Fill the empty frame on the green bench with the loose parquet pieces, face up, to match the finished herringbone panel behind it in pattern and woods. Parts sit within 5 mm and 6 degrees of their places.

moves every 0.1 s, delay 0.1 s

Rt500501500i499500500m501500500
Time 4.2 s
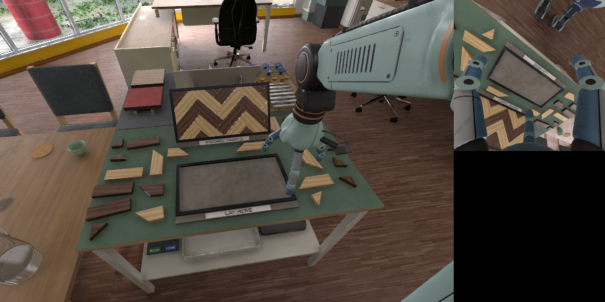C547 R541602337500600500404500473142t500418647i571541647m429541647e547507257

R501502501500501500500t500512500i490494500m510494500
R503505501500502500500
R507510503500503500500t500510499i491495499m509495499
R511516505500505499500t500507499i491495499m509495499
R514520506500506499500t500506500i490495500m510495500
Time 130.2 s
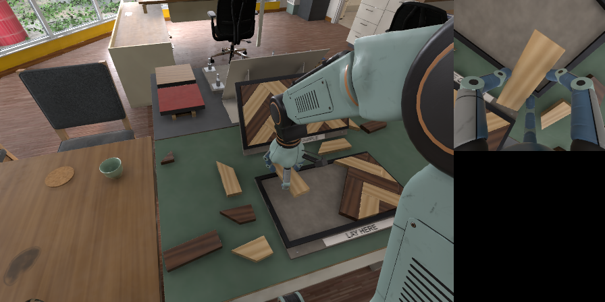C547 R544627349515599507409516462061t500458647i532520646m470520646e544514276

R563501511500536495500
R563502511500536495500
R558509511500534496500
R551516510499531496500i499497499m501496499
R536516507499523497500
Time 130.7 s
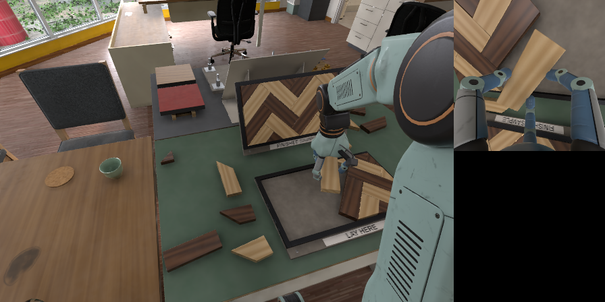C547 R581630355521597492408523532061t500458647i532520646m470520646e551519288

R522512504500514498500
R510506502500506498500
R503502501
hold
hold
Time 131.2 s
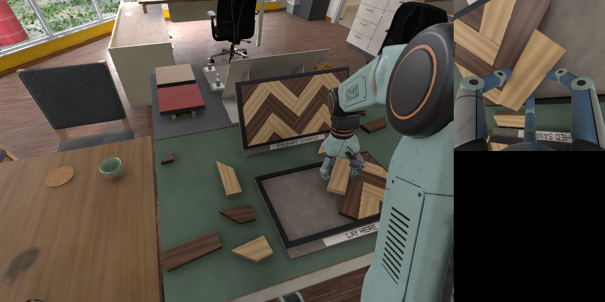C547 R589634356522597487416526548061t500458647i532520646m470519646e556524295

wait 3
R500499501502500504500
R501500501504500508500
R503500501505499509500
R502500501505499508500i500496500
R501504501503499505500
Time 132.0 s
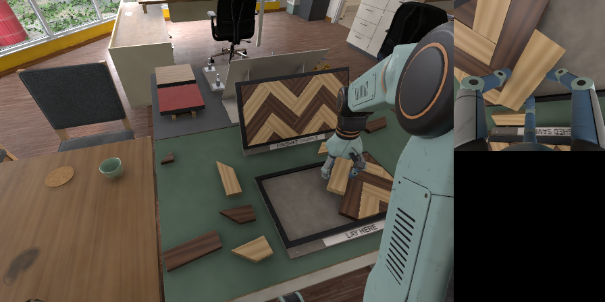C547 R589634356515598491414517549061t500458647i532520646m470519646e557523294

R500508500
R500510500
R500509500
R501506500
R502502499
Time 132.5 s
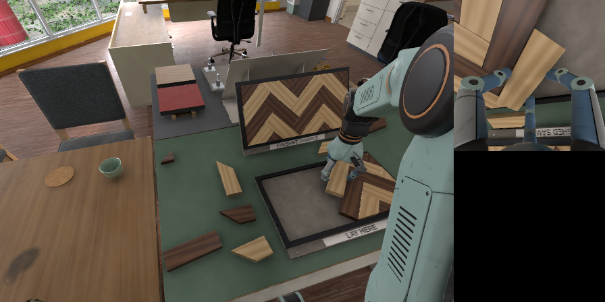C547 R590637357509599495413510548062t500458647i533520646m470519646e559524295

R502500499
R502500500
R500502501498501496500
R499504501496501493500
R498506501495500491500i498498500m502497500
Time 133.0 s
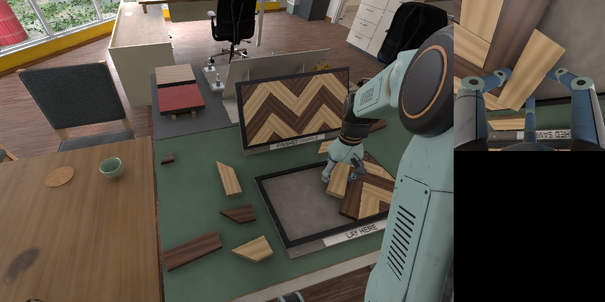C547 R591639357511599494413513548062t500458647i533520646m470520646e559525296

R498506501496500492500
R499503501498500495500
hold
R500500500
hold
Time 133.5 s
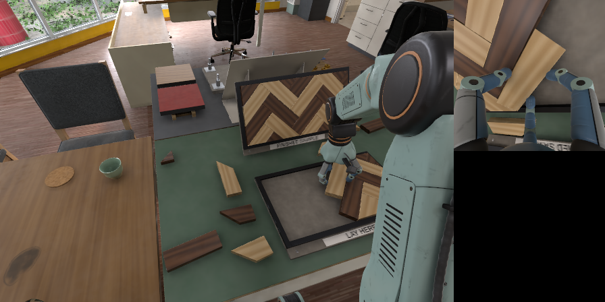C547 R590641357522597488416525547062t500458647i533520647m470520646e557527299

Rt500504499
Rt500501500i500499500m501499500
R500500500499500500500t500499500i501501500m499501500
Rt500497500i503502500m497502500
Rt500495500i505503500m495502500
Rt500494500i507503500m490504500
Rt500498500m492502500
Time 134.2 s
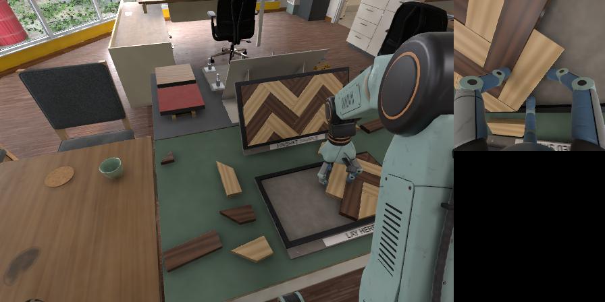C547 R590641357522597487416525547068t500455647i535522647m468522646e557527299

Ri504501500
R501500500
R503500500
R504500501
R502497501
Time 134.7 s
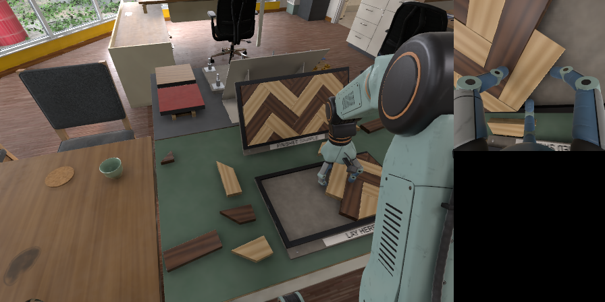C547 R591641357522597487416525547078t500453647i540524647m460523646e557527299

R499493500
R498488499
R498486499
R499487500
R500489500
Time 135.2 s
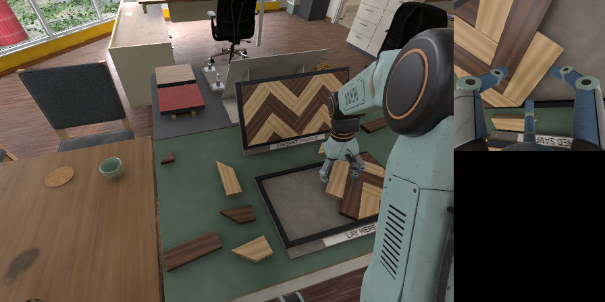C547 R591637357522597487416525547078t500453647i541524647m460524646e557526297

R500494500
hold
hold
hold
R493497496501494501500i501500500m499500500
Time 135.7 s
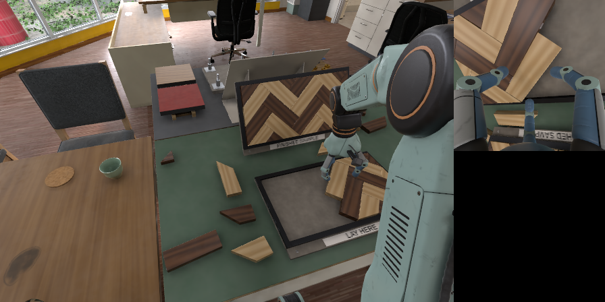C547 R591634357522597487415525547078t500453647i541524647m460524646e556525296

R483493492501486501500
R467489485501475502500
R454488480501467503500
R447492477501462504500
R444498475501460505500
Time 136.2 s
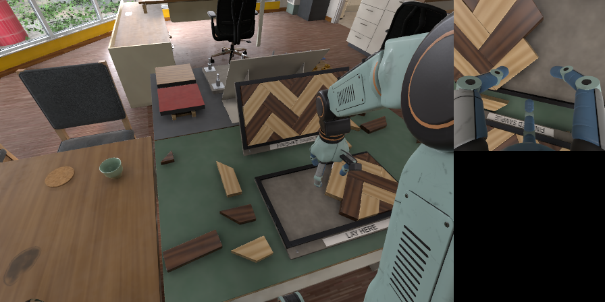C547 R574629350521598499403521509079t500453647i541524647m459523646e551517285

R444500475500460505500
R443500475499460505500
R443501475497460505500
R443501476497460505500
R443501476497460505500
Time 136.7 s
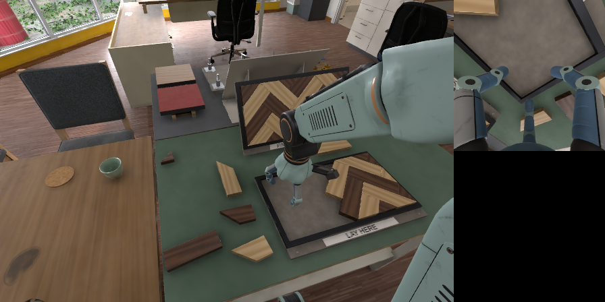C547 R546629339511599509418515444079t500453647i541524647m459523646e545511268

R444502477496460504500
R448511478495462503500
R455520481496466503500
R467520487497475503500
R480514492498485502500
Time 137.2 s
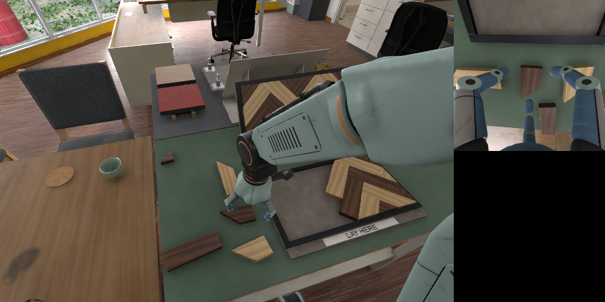C547 R517634327500600507476507403079t500453647i541524647m459523646e543510266

R491508496499493501500
R497503499499498501500
hold
R500500500
R500500500500500500500
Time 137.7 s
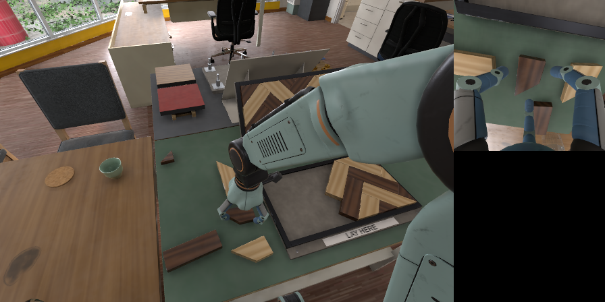C547 R512638325497600505489504401079t500453647i541524647m459523646e541512270

hold
R500500500
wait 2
R500505500t500505500i496497500m504498500
R500510500
R500513500t500505500i496498500m504498500
R500512499499501500500t500505500i496498500m504498500
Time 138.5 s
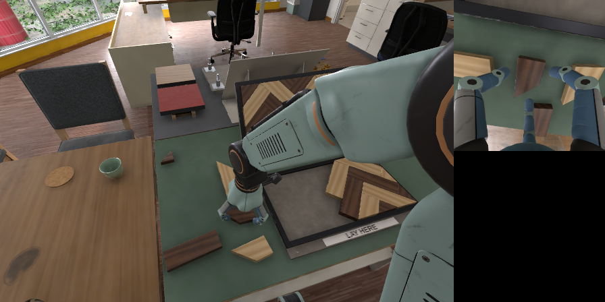C547 R512639325497600505489504401075t500455647i540523647m461523646e540512271

R500509500t500505500i496498500m504498500
R500505500500500500500t500506500i496498500m504498500
R500502500t500506500i496498500m504498500
Rt500506500i496498500m504497500
Rt500501500i496497500m504497500
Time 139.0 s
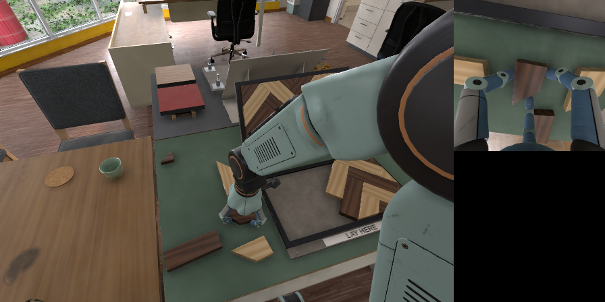C547 R512644324498600504489503401060t500464647i534520647m467520647e538514274

Rt500503499i497498499m503498499
R500499500t500505498i495497498m505497498
R500492500t500506498m504497499
R501484501500501500500
R507476504501507500500i497496499
R515471508501516500500
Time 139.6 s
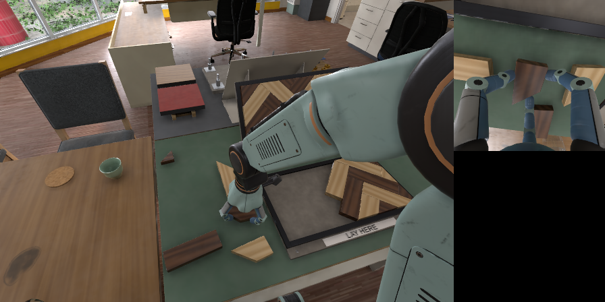C547 R512639325498600504487504401056t500465647i531520646m468519646e540512272

R528473516502528500500
R540480523503539499500
R546489527503545499500
R550496529503547498500
R551500530503547497500
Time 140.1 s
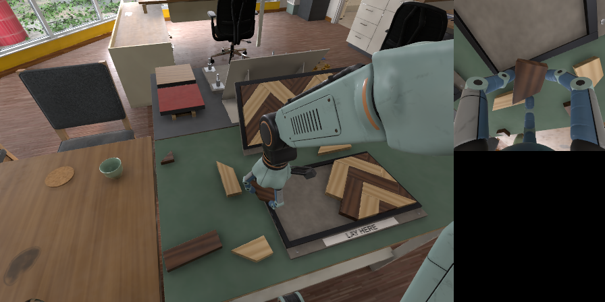C547 R531628336502600509429508430056t500465647i532519646m468519647e545510265

R551501530503548496500
R550500530503548496500
R550500530502547496500
R551500531501548495500
R551502531500547495500
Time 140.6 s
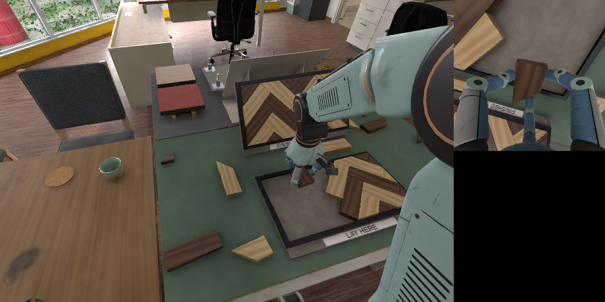C547 R560628351515599505402514512056t500465647i532519646m468519647e546514277

R547508528500544495500
R540513524500540495500i498496500m503496499
R529513517500530496500
R517509510500518498500
R508504505500508499500
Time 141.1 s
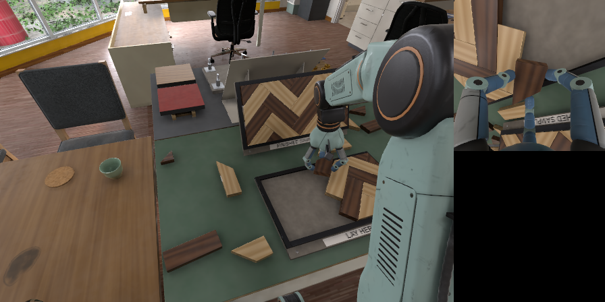C547 R581633363520598491434520572057t500465647i532519647m468519646e553525296

hold
hold
hold
hold
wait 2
R499504500501500500500
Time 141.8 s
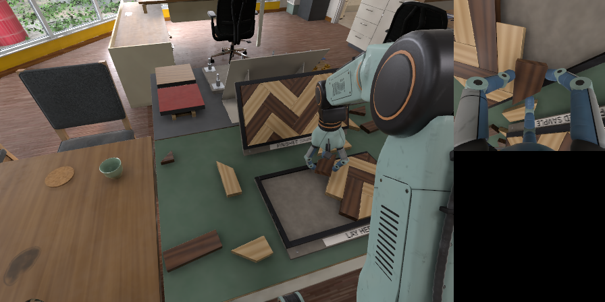C547 R582633364520597490437521575057t500465647i532519647m469519646e554526299

R499507500
R499508500
R500509500
R500510500
R500510500
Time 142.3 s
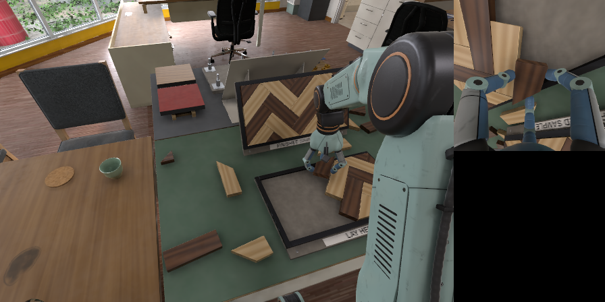C547 R582637364520598491437520575057t500465647i532519647m469519646e554527300

R501507500
R502504501501500500500
R503502502
R503502502
hold
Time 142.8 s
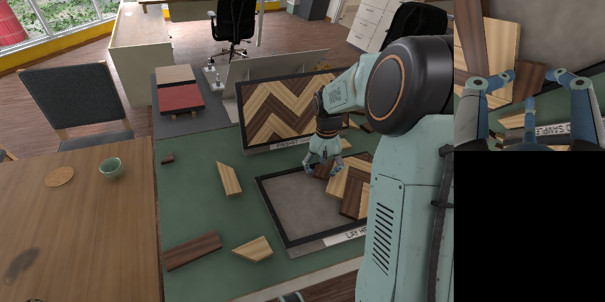C547 R582640365520598491437520575057t500465647i532519647m469519646e555529301

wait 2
Rt500502500i499498500m501498500
Rt500501500i499500500m501500500
Rt500498500i502501500m498501500
Rt500496500i504502500m496502500
Rt500496500i504502500m496502500
Rt500496500i502501500
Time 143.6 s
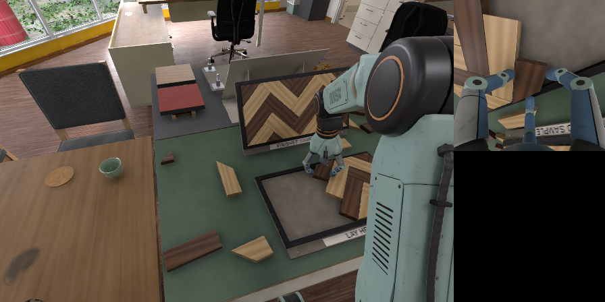C547 R583641365520598491437520575061t500462647i534520647m467520647e555529302

hold
Rm499500500
R502500499
R503500498
R503498499
R500495500
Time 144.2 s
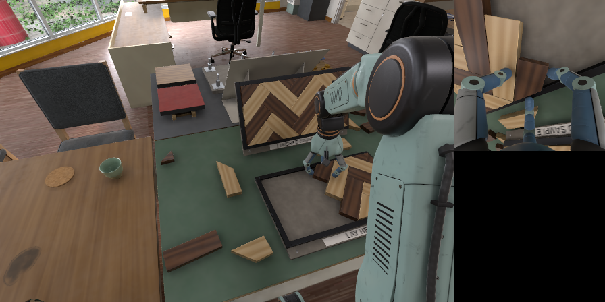C547 R583640364520598491437520575067t500459647i536521647m464521647e555529301

R498491501
R498487501
R499486501
R500487500
R500491500
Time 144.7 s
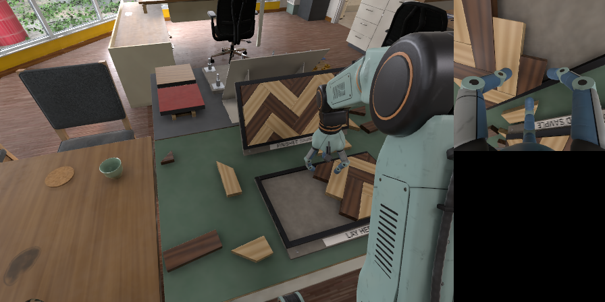C547 R583635365520598491437520575067t500459647i536521647m464521647e555527299

hold
hold
hold
R491497501500502500500t500506500i496497500m504497500
R480492502500503501500
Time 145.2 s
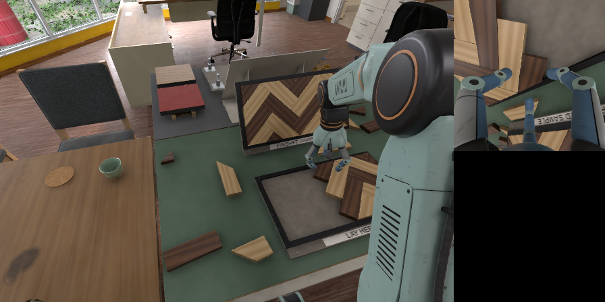C547 R583633365520598491438520576067t500459647i536521647m464521647e554526298

R463487504501505502500t500506500i496497500m504497500
R448486506502507502500t500505500i495497500m504498500
R438491507503508503500m505498500
R435497508503509503500t500504499i495497499m505498499
R434500508503509504500t500501500i498499500m502499500
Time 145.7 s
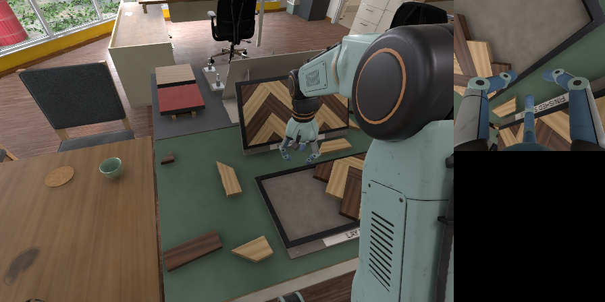C547 R557627368516598493447515583051t500468647i529517647m471517647e547525296

R433501508503509504500
R434502507503509503500t500499500
R434502508503508503500
R433501508503508504500
R434501507503509504500
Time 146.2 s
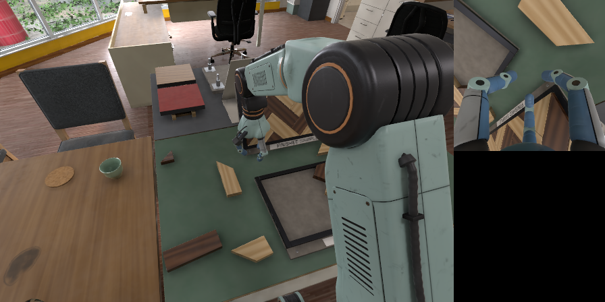C547 R520628373510599496461508592048t500468647i528516647m472516647e536528299

R434502507504509503500
R434502508504508503500
R433501508504508503500
R434501508504509503500
R434501508504509503500
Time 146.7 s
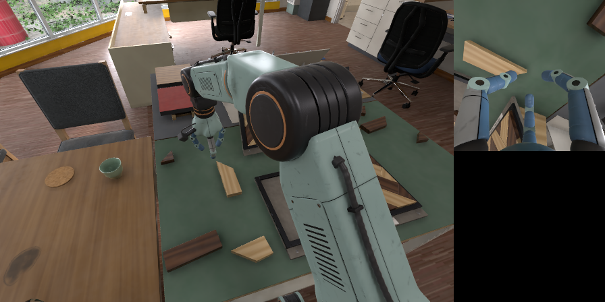C547 R488628377506600500474501597049t500468646i528516647m472516647e521537304

R435504508504508502500
R440514507504508502500
R446524506504507502500
R462523505503505502500
R477517504502503501500
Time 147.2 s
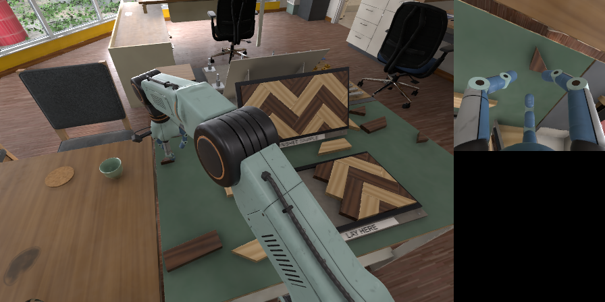C547 R452635381504600506491494599049t500468646i528516647m472516647e503557309

R491508502501502501500
R497503501
hold
hold
hold
hold
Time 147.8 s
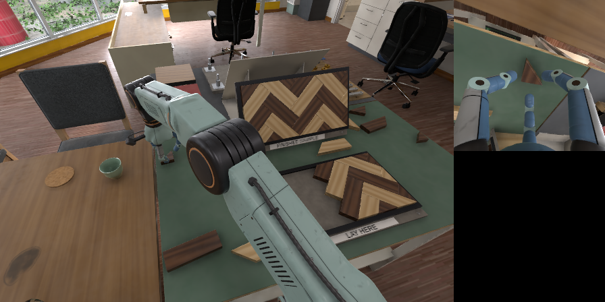C547 R448638382503600507493493600048t500468646i528516647m472516647e499564310

hold
R501506501t500505500i495497500m504497500
R502512502
R502514502t500505500i495497500m504497500
R501513501500500499500t500505500i495497500m504498500
R500509500t500505500i495497500m504498500
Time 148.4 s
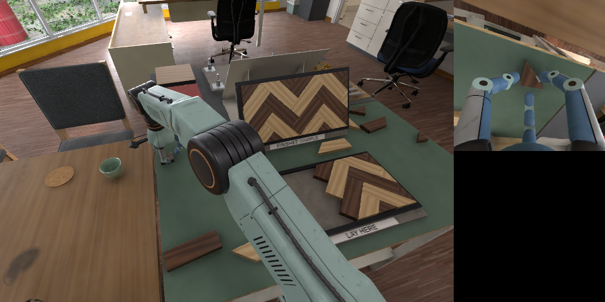C547 R449643383503600507493493600038t500473646i523513647m476514647e499565311

R499506500t500505500i495497500m504498500
Rt500505500i495497500m504498500
Rt500505500i495497500m504498500
Rt500499500i499500499m505498500
Rt500503498i495497497m504498498
R500499500t500504498i494496496m505497497
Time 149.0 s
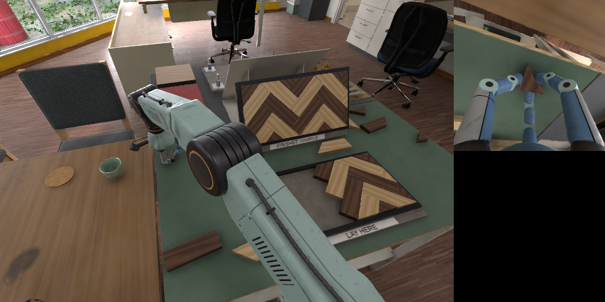C547 R448645383504600507493493600027t500479647i518510648m480511647e499567311

R500493500i494497498m503498498
R502484500
R509474498500502500500
R520468497501505500500t500503499i495497498
R538469495501508499500
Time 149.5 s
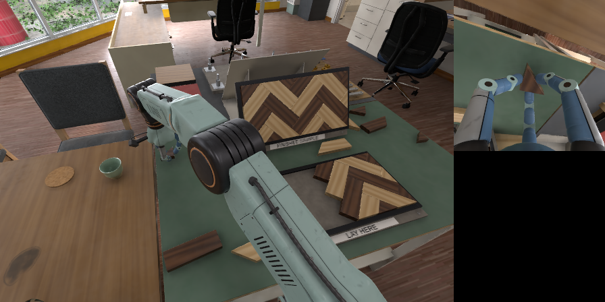C547 R449640383504600507494493600026t500479646i517510647m481511646e500563310

R553475493501511498500
R563484491501512497500
R566494490500513497500
R568498490500514497500i495496497m505498498
R567499491501513496500
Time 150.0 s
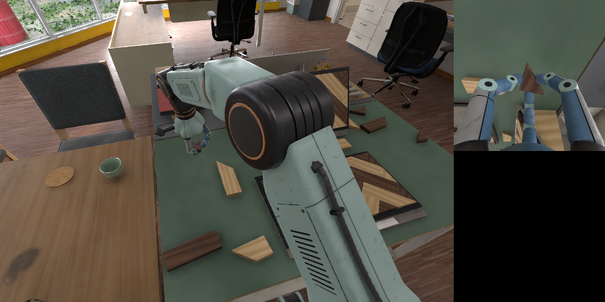C547 R479627378508599509514490599026t500479646i517510647m481511646e517539303

R568499491501513496500
R567499491500513497500t500504499
R567499491500513497500
R567499491500513496500
R567499490500513496500
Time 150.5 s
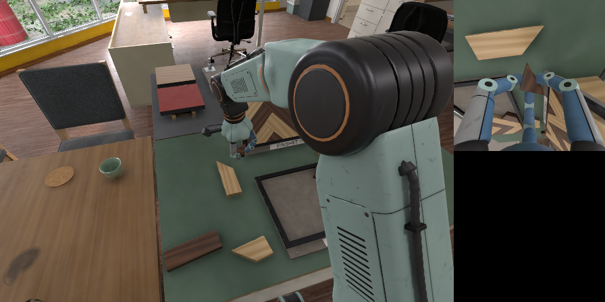C547 R516627372515599507538488592026t500479647i518510646m481511646e533526295

R568499491500513496500
R568499491499513496500
R566501492499513496500
R561509492499513497500
R553516493500511497500
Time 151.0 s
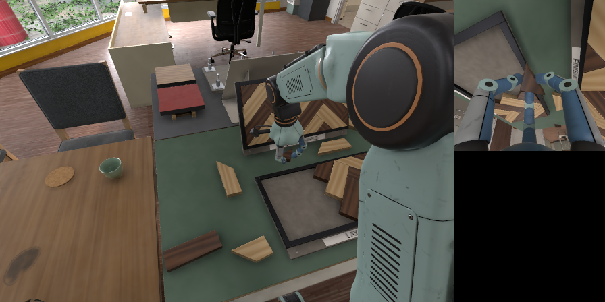C547 R553627366522597502558485580026t500479647i518510647m481511646e544521291

R539516495500508497500
R523511498500505498500
R510506500
R503502500
hold
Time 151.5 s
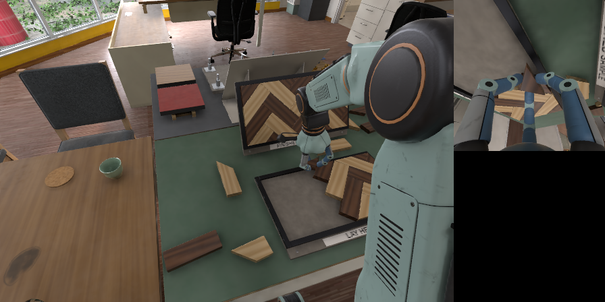C547 R571633363525597499568484571026t500479647i518510647m481511646e549523294

hold
hold
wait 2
R498503500498500501500
R496506501497500503500
R497508501
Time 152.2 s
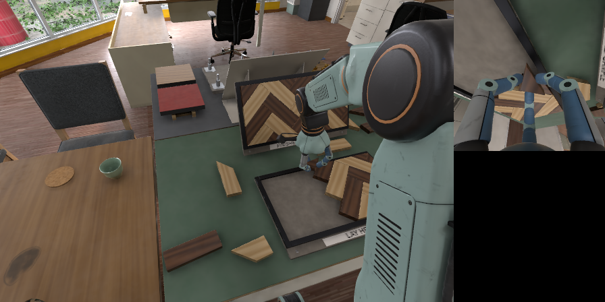C547 R571634363524597497568485572026t500479647i518510647m481511646e549523294

R500509500499500501500
R500510500
R500509501
R501507500
R502504501
